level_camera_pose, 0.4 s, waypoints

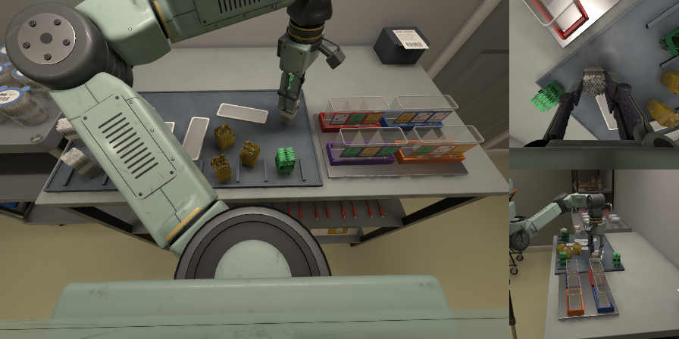R 94 346 408, 0 100 0, -55 0 -83, 38. Base. Head -1 60. Camera 433, 0 87 50, 100 0 0
R523586352500600500445500417038 B500500500 E500500

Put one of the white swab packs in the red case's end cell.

R529566351499600500423500436036
